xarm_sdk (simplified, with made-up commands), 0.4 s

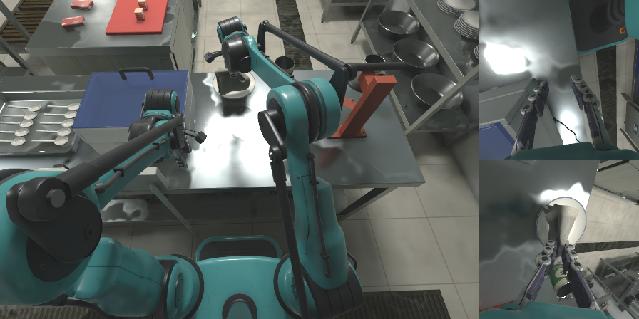R 779 0 149, 41 -2 -91, 91 -4 41, 10. L 420 169 121, 0 1 -100, -100 6 0, 47. Camera 47 -1 798, 47 -1 -88, -3 -100 0
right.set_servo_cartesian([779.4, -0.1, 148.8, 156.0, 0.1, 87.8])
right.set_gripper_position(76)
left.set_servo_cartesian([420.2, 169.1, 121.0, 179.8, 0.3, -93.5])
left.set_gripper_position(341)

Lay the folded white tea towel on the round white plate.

right.set_servo_cartesian([888.8, -3.1, 140.8, 147.3, -0.4, 87.8])
right.set_gripper_position(40)
left.set_servo_cartesian([420.1, 169.1, 121.0, 179.8, 0.3, -93.5])
